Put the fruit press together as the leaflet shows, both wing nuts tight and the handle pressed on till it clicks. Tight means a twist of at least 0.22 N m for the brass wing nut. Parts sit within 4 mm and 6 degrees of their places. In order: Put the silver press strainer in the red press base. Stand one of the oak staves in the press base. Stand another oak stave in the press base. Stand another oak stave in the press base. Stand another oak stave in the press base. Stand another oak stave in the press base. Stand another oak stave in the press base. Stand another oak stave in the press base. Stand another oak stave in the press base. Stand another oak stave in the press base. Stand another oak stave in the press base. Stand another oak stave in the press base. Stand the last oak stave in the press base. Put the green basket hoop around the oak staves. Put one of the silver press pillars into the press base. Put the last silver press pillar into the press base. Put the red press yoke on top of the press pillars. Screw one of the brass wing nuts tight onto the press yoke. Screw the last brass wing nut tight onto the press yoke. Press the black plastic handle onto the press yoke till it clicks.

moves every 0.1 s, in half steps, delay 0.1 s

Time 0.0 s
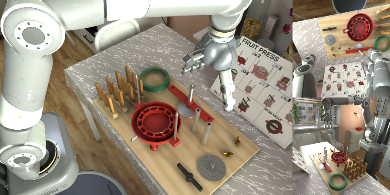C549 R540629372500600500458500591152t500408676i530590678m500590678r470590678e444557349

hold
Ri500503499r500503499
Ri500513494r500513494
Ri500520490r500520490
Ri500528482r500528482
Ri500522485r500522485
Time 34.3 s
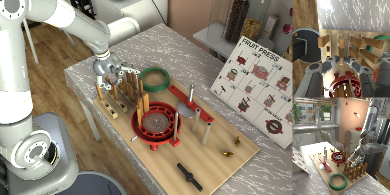C549 R452686434506600505579492560008t500483676i530622660m500514679r470625657e419551362

R508408500t500519491i500493505m500471485r500493506
R518390498i500492506r500492506
R538388498t500519491i500494504m500471485r500492506
R561398495i500498501r500492506
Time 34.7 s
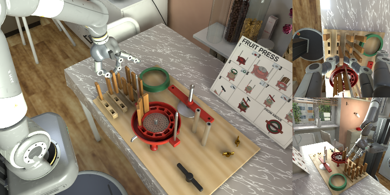C549 R456664433507600506579491560005t500484675i530609670m500513678r470615665e412548352

R586420489i500501500r500492505
R604444481i500503498r500492505
R613472470i500503498r500492505
R615494459499500499500r500492505
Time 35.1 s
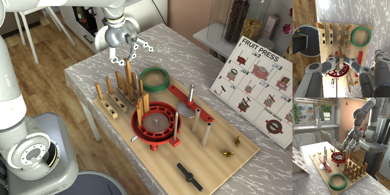C549 R477651429506600505579492560005t500484675i530608670m500513678r470606671e416549352

R611508446i500498501r500492504
R604518436
R594528426
R585536421i500497502r500496501
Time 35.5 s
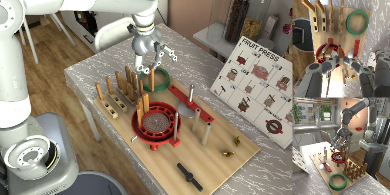C549 R501655415506600505579492561005t500484675i530606671m500513678r470598675e425551353

R570546428
R550556440
R528552466
R510542484i500501499e510506513
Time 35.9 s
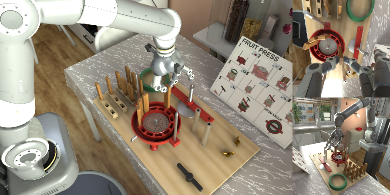C549 R512666402506600505579492561005t500484675i530604673m500513678r470594676e432553354

R501522496
hold
Ri500498501
hold
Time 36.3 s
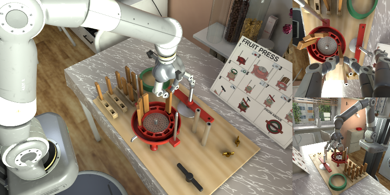C549 R512669402507600505579491560005t500484675i530604672m500513678r470594676e432553355

R499500501i500496502
hold
hold
R500506500501500499500i500497501
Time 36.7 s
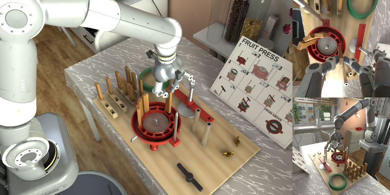C549 R512669402507600505579491560005t500484675i530600674m500513678r470594676e432553355

R500512500
R499522499
R500530500i500496501
R500530500
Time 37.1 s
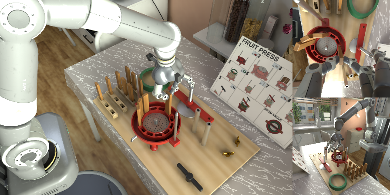C549 R512673402507600506579491560005t500484675i530597675m500513678r470594676e433554356

R500526500
R497514500
R500504500501500499500
hold
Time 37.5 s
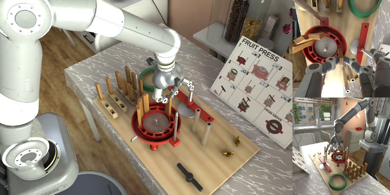C549 R512677402508600506579490560005t500484675i530594676m500513678r470594676e435554357

hold
R500500500t500514494m500478490
Rt500505498m500492497
R500498500t500499500m500501500
R500492500t500498500m500502500
R500470503t500497500m500503500
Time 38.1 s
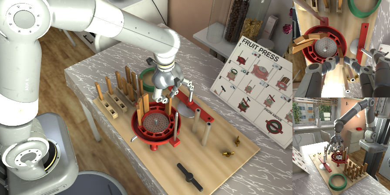C549 R512676402508599506579490560010t500483676i530594676m500516679r470594676e434554357

R499448510t500496500m500503500
R496446538t500491500i500514493m500508500r500514493
R491462572t500493500i500520489r500520489
R480490598499500501500
